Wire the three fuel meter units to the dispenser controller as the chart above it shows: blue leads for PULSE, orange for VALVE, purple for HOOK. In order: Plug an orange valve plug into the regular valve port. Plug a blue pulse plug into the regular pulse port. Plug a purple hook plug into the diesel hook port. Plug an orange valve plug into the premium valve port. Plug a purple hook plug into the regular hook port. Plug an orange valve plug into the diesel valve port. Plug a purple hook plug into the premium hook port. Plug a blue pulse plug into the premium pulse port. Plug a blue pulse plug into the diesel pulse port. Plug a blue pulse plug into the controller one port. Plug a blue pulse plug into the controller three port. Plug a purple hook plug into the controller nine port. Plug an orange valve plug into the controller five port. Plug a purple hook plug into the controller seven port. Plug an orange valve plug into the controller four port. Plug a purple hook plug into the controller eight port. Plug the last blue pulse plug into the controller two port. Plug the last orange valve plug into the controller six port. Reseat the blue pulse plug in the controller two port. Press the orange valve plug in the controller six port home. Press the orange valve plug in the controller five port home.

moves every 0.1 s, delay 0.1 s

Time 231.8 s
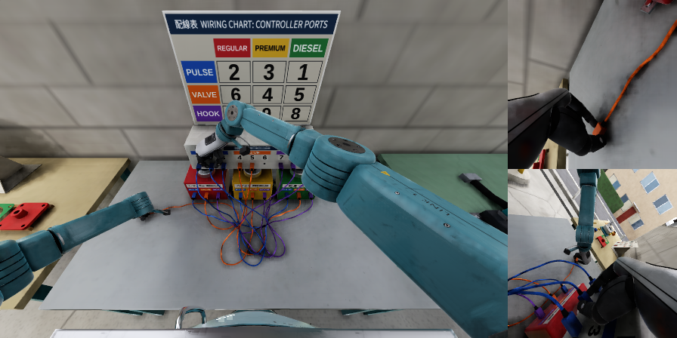C546 R461603357493598517401496484008t520531623i516564625m507545563e535552304 L381662342461590483539500408007t515470625i515438626m506456574e385581269 E500546

R501473486t496494501i499505500 L501502500t500494500i501506500
R500474486m499500506e520482507 Lt500494500i501506500
R499483491m499500506e511484504 Lt500495498i501506498
Rt499500500m500500502 Lt501486495i502515494m500500497
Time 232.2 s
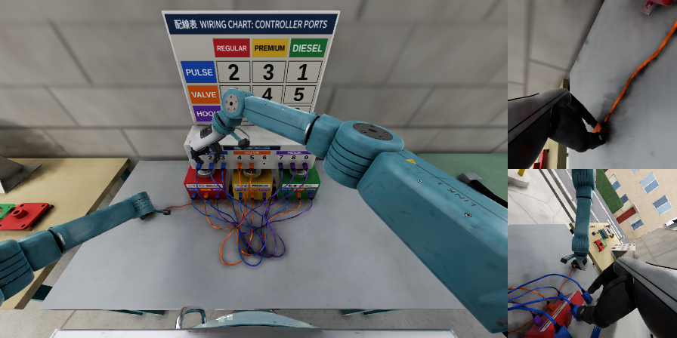C546 R461593352493598518401496484016t516525624i516569625m506543572e543546307 L381662342461590483539500408003t515466625i516440626m506456574e385581269 E500546

Rt499500500m500500502 Lt502477490i504523489
Rm500500502 Lt503475489i505525488m500500497
L501502499500500499500t503475490m500500497
Lt505475490i500524488m500500497
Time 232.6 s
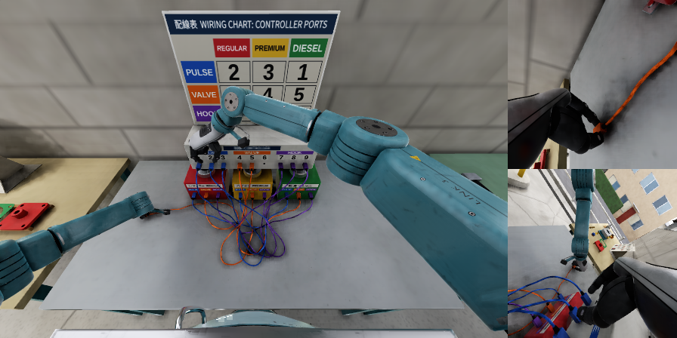C546 R461593352493598517401496483016t516525624i515569625m506543574e543546307 L381662342461591484539500408001t512465624i517442625m506456571e385581269 E500546

Lt507475490i503524489m500500497
Lm500500497
hold
Lm500500497
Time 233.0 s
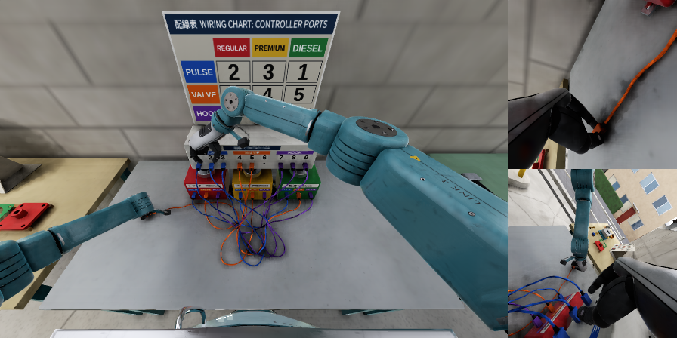C546 R461593352493598517401496483016t515525624i515569625m506543574e543546307 L381662342461591484539500408002t514466624i516442625m506456567e385581268 E500546

hold
R507500499500502500500 L499494499499502500500i504523490m500500497
R519500497501505499500 L500482499499504500500
R533500494502509499500 L505467498500508500500t504480493i502517493m500499497
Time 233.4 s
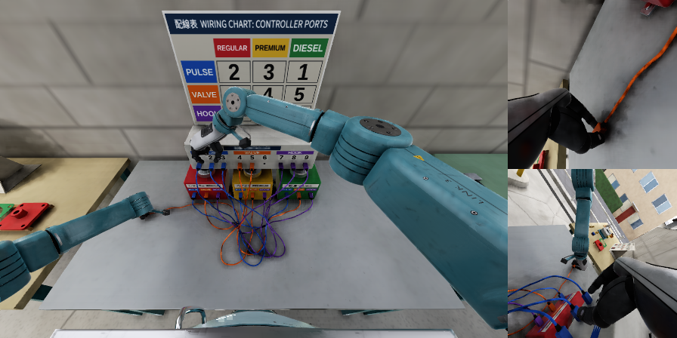C546 R466593351495598519401497488016t515525624i515569625m506543574e549545308 L382657342461591485535499406002t515465624i518442625m506456564e384579267 E500546

R544500491502512499500 L513457496500514500500t504488496i500511496
R550500489501513498500e558486498 L520453493500518500500t504487496i501512496
R551500488501513498500e556484493 L526454490500519500500t503484495i503515495
R551501488501514498500e553486489 L530456489500518500500t502482494i503518493
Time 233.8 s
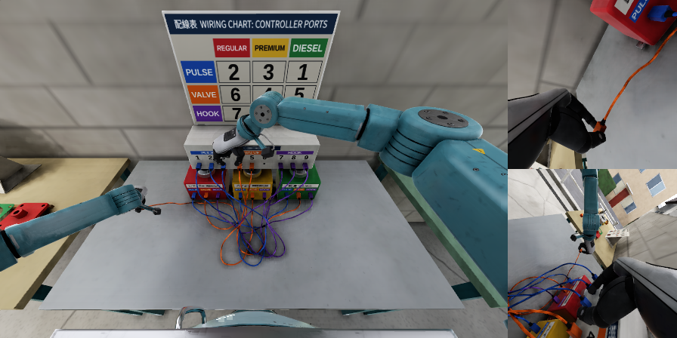C546 R485593348500598522400499505016t515525624i515569625m506543574e573541307 L389640340458591494514500401003t517465624i516441626m506455562e374569261 E500546

R552501489501514498500e549489486 L531456489499518499500t501480492i503521491
R552501489501514498500e546491483 L531456490499519499500t502478491i504523490
R552500489502514498500 L531456490500519500500t502475490i505525489
R551501489502514498500 L532457490500519500500
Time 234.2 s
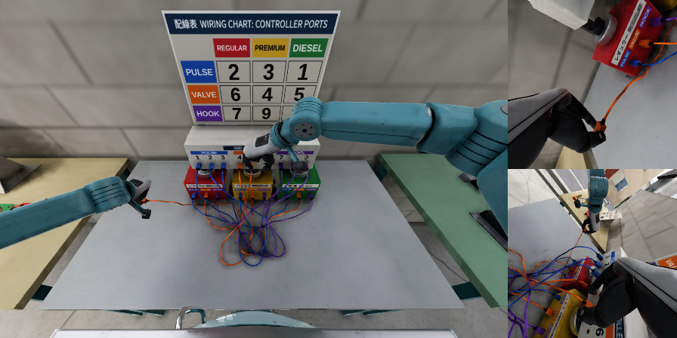C546 R507593343507597524403501526016t515525624i515569625m506543574e593537300 L402621335458591506486500401002t517465624i516441625m506455562e369560257 E500546

R551501490501514498500 L534458491499519500500
R552501490501514497500 L537461494499519500500
R552501490501514497500e535497470 L541466498500518500500e503493513
R552501490502514498500e533498468 L545471502500518499500
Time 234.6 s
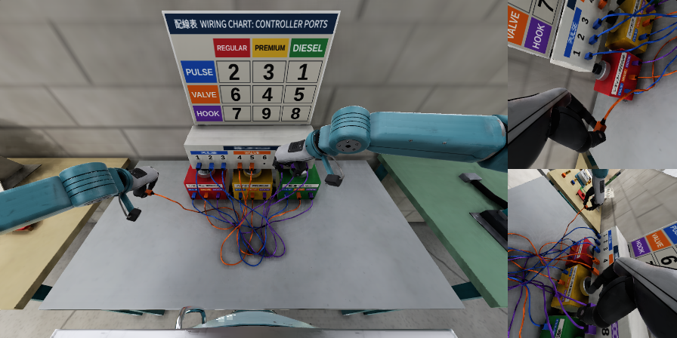C546 R530594339515596524411502545016t515525624i515569625m506543574e610536288 L418605333461590517460500408002t517465624i516441625m506455562e369556259 E500546

R552501490502514498500 L548477504499519499500t501478491i504522490
R552501490501514498500 L550483505500519500500t500486495i503515494
R552502490501514498500 L552489504500519500500t499490497i501512496
R551506489502514497500 L552494504500519500500
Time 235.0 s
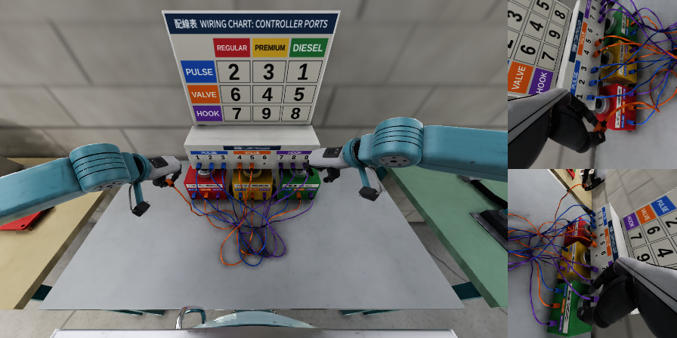C546 R552594334522595523422503563016t515525624i515569625m506543574e623537272 L439597335467591527436500423002t516465624i517441626m506455562e375559271 E500546

R550510488502515497500 L553498505500519499500t501489497
R549515488502515498500 L553499507500518499500t502488496
R546521488502514498500 L552499508500518500500e529505530
R543527487502514498500 L552499509500519500500e530502528
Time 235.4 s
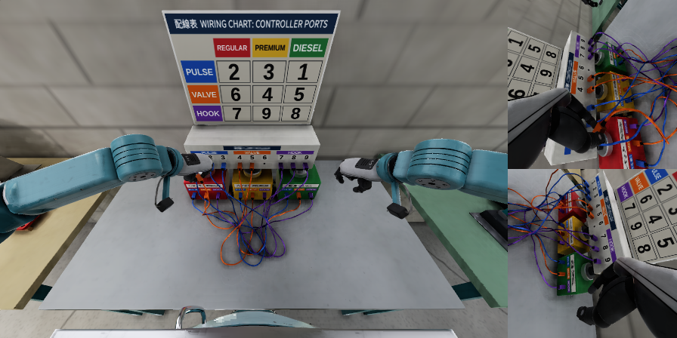C546 R575602328530593520439502580016t515525624i515569625m506543574e630541256 L465596339477591535416499446003t516466624i516441626m506455562e386563284 E500546

R539532486502514498500 L552499510500519499500t501487496i502514495e531502526
R536537486501514498500 L552500510500519499500t502485495i503516494m500500501e533502525
R532540487502514498500 L552499510500519499500t502482494i503519493
R530541488502514498500 L552499510500519499500t503480492i504521491
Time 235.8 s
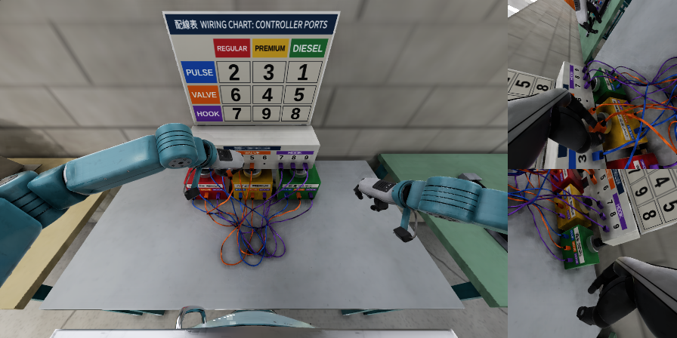C546 R589615323536592516455502589016t515525624i515569625m506543574e632544246 L485596342486591539405500468002t516465624i516441625m506455563e401563295 E500546

R528540487502513498500 L552498510501518499500t503477491i504523490
R524534489502511498500 L547504512501518500500t503475490i505525489
R518526492501508499500 L538514517500518500500i503525488
R511516495500505499500 L524520520500514499500
